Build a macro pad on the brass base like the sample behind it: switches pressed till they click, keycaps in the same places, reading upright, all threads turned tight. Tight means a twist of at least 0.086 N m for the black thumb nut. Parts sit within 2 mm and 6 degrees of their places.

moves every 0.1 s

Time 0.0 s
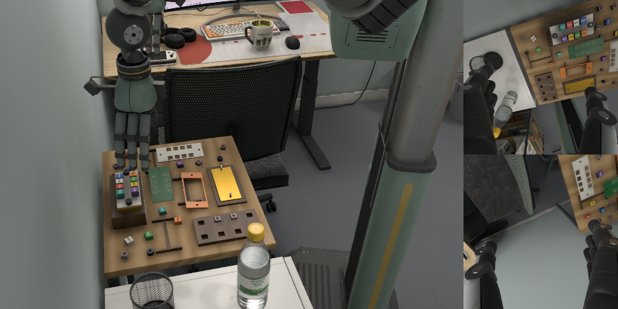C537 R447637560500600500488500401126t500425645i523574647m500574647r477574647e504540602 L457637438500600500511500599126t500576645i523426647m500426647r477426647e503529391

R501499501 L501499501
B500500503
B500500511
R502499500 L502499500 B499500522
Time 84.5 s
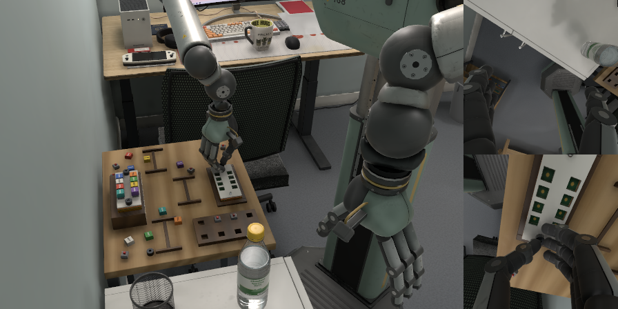C537 R495696497500600500419500441003t500491643i523511646m500512646r477511646e462598558 L551637364500600501434500575126t500576645i523426647m500426647r477426647e616528366

R502502501500492500500t500489502i500508500m500506500r500508500
R501501500500485500500t500488503m500506500r500507500
R501500500500474500500t500487503
R499499499499461500500e497495496
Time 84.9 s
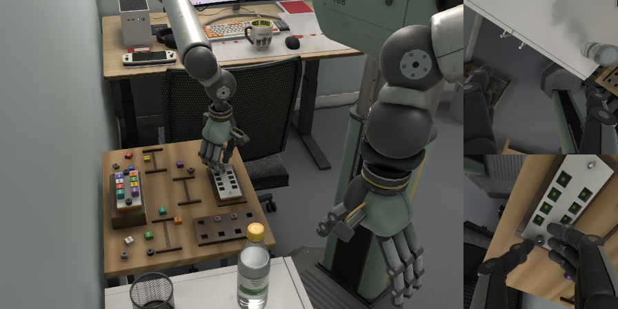C537 R495696497500600500440500420020t500480645i523518646m500518646r477518646e462598557 L551637364500600501434500575126t500576645i523426647m500426647r477426647e616528366

R499499498500450499500t500498500
R499499498500445500500
R499499497500444500500
R500500498500444500500t500501500e497496494
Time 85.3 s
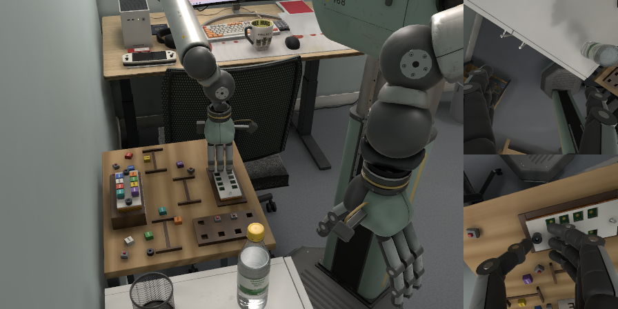C537 R494696495500600500517500401022t500479645i523518646m500519646r477519646e461596555 L551637364500600501434500575126t500576645i523426647m500426647r477426647e616528366

R501500498500444500500
R502499499500444500500
R503499499500444500500e496495493
R504499500500444500500
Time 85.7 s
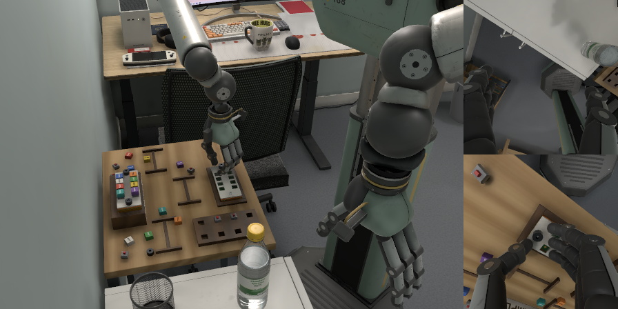C537 R495696495500600500584500446022t500479645i523518646m500519646r477519646e459594553 L551637364500600501434500575126t500576645i523426647m500426647r477426647e616528366

R504500501500444500500
R504500502500444500500
R504500502500445500500
R504499502500445500500e497495493
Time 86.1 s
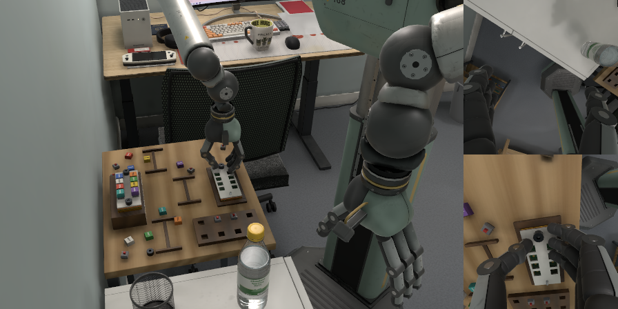C537 R496696495500600500596500526022t500479645i523518646m500519646r477519646e459593552 L551637364500600501434500575126t500576645i523426647m500426647r477426647e616528366

R504499503500444500500e497494494
R504499504501444500500e497495496
R503500504500444500500e498495497
R502500505500444500500
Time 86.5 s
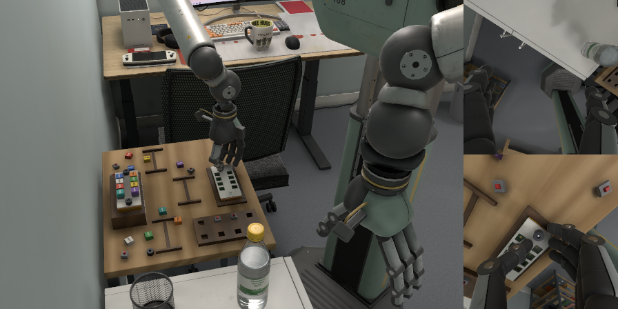C537 R497696497500600500545500590022t500479645i523518646m500519646r477519646e457591550 L551637364500600501434500575126t500576645i523426647m500426647r477426647e616528366

R501499505500444500500
R500499505500445500500
R499500505500444500500
R499500505500444500500e498492499
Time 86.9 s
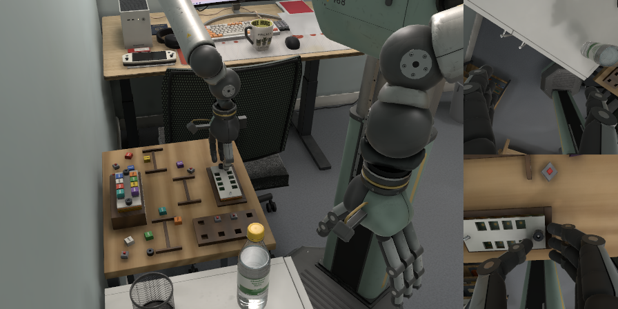C537 R497696499500600500464500593022t500479645i523518646m500519646r477519646e457589551 L551637364500600501434500575126t500576645i523426647m500426647r477426647e616528366

R498499504500444500500
R497499503500444500500
R497500502500445500500
R497501502500451500500
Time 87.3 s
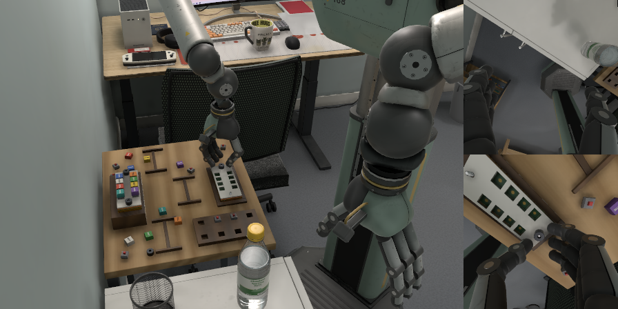C537 R496696499500600500407500537022t500479645i523518646m500519646r477519646e456586551 L551637364500600501434500575126t500576645i523426647m500426647r477426647e616528366

R498501502501460500500
R499500501500477500500
R500500500500492500500
hold
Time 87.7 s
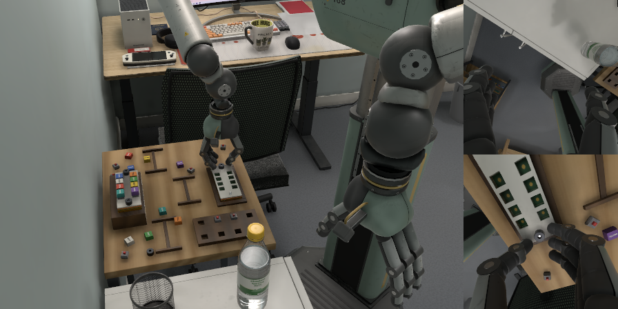C537 R495696500500600500400500509022t500479645i523518646m500519646r477519646e456585550 L551637364500600501434500575126t500576645i523426647m500426647r477426647e616528366

hold
Rt500501500i500499500m500499500r500499500
Rt500505500i500496500m500495500r500496500
hold
Ri500496500m500495500r500496500
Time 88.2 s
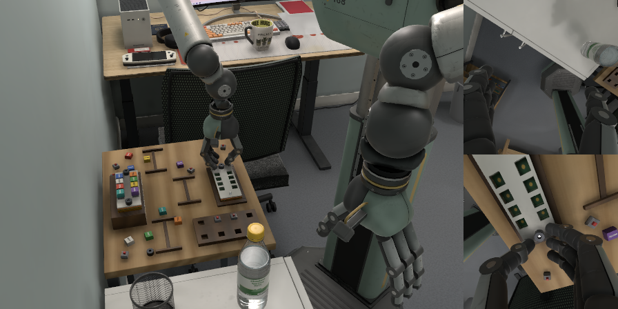C537 R495696500500600500400500509014t500483645i523515646m500515646r477515646e456585550 L551637364500600501434500575126t500576645i523426647m500426647r477426647e616528366

Rt500505500i500496500m500495500r500496500
Ri500496500m500495500r500496500
Rt500505500i500496500m500495500r500496500
Rt500505500i500496500m500495500r500496500
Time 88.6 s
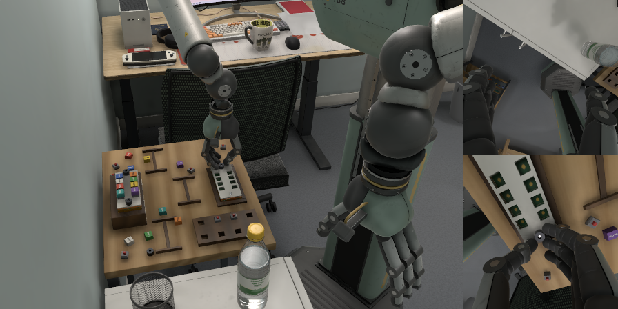C537 R495696500500600500400500509006t500487645i523511646m500510647r477511646e456585550 L551637364500600501434500575126t500576645i523426647m500426647r477426647e616528366

Rt500499500i500496500m500495500r500496500
Ri500496500m500500499r500495500
Ri500495500m500500499r500495500
Rt500502499i500501500m500498499r500501500
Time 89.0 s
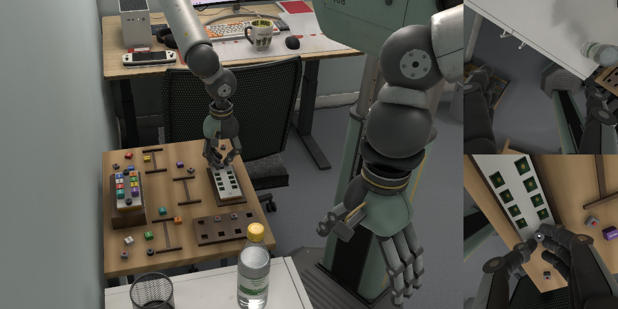C537 R495696500500600500400500509006t500486645i523506647m500509647r477506647e456585550 L551637364500600501434500575126t500576645i523426647m500426647r477426647e616528366

Rt500506498i500500499m500496499r500500499
Ri500500499
R501499501500503500500m500496499
R502499500500521500500e500501498
R504500499500541500500
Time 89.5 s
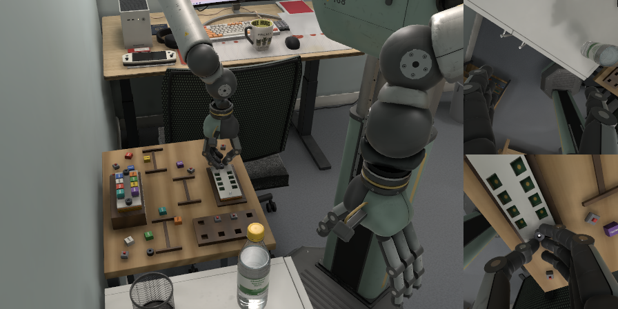C537 R495696500500600500402500522001t500489644i523507646m500508647r477507646e456585550 L551637364500600501434500575126t500576645i523426647m500426647r477426647e616528366

R505500498499551500500t500503499m500496499
R504500498499552501500t500504499i500499500r500499500e501505499
R503500498500552501500t500502499
R503500497500552500500
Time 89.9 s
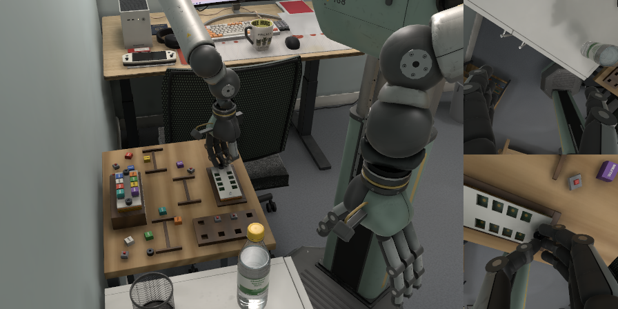C537 R497696499500600500445500583000t500492643i523506646m500507647r477506646e457588550 L551637364500600501434500575126t500576645i523426647m500426647r477426647e616528366

R502500496500553500500t500502499i500499500m500496499r500499500
R501500497500552500500t500503499
R500501497500553500500t500501500
R499501497500551500500m500497499e501504497
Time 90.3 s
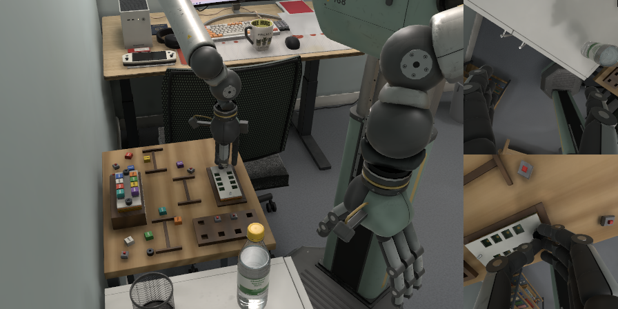C537 R498696497500600500520500598000t500493642i523505646m500506647r477505646e458591551 L551637364500600501434500575126t500576645i523426647m500426647r477426647e616528366

R498501497500546501500t500501500
R497501498500538501500t500502500i500499500m500496498r500499500
R498501500500522500500t500500501m500496498
R498501502500508500500
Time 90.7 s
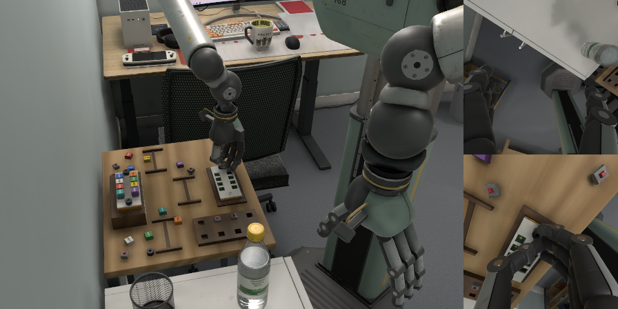C537 R498696495500600500567500574000t500495642i523505646m500508647r477505646e458592550 L551637364500600501434500575126t500576645i523426647m500426647r477426647e616528366

Rt500500501
hold
R498501503501501500500
R497501502501513500500m500494498
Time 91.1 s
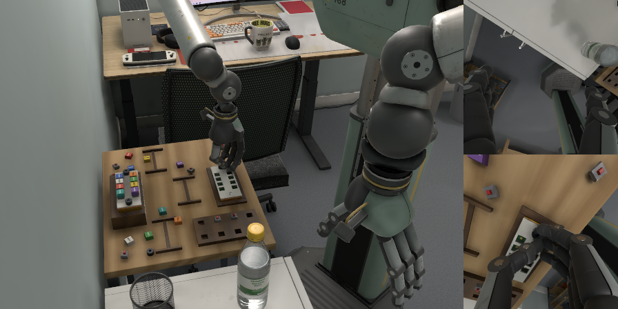C537 R498696495500600500569500572000t500495643i523505646m500508647r477504646e458592550 L551637364500600501434500575126t500576645i523426647m500426647r477426647e616528366

R496501501500525501500
R496501501500531501500
R496501502500531500500i500499500
R497501503500519500500r500499500
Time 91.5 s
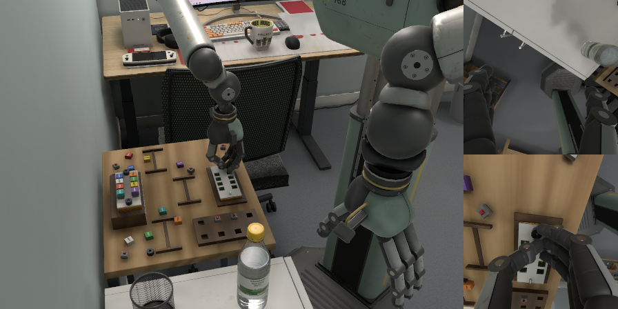C537 R497696494500600500592500538000t500495643i523504645m500508648r477504646e459593551 L551637364500600501434500575126t500576645i523426647m500426647r477426647e616528366

R498501504501507501500t500501500i500499500m500493498
R498501504t500502499m500492497r500498499
Rt500503499i500498499
R498501504500502500500t500504498m500491497r500498499
